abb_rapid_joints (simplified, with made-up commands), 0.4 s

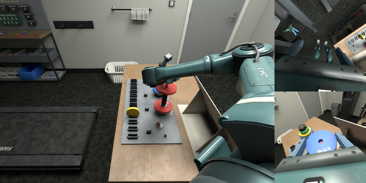R joints 91 67 -112 103 -155 98 117, 483 -533 295, 28 -87 -41, -95 -31 0, 95. L joints 126 23 -115 63 123 -97 34, 547 179 496, 0 0 -100, 0 -100 0, 110. Torso joints 499. Base. Head -36 39. Camera 99 -51 658, 63 -46 -63, -59 -81 0
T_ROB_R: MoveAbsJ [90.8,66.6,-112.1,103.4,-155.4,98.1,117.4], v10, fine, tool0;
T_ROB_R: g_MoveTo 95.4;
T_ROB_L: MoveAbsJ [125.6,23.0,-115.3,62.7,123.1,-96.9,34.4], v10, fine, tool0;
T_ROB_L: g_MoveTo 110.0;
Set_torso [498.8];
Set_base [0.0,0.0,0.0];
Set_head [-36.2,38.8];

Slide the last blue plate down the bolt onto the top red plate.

T_ROB_R: MoveAbsJ [89.4,66.1,-112.3,102.9,-156.2,97.9,118.9], v30, fine, tool0;
T_ROB_R: g_MoveTo 85.4;
T_ROB_L: MoveAbsJ [125.7,23.2,-115.3,62.9,123.0,-96.8,34.4], v10, fine, tool0;
Set_base [-0.2,-0.2,0.0];
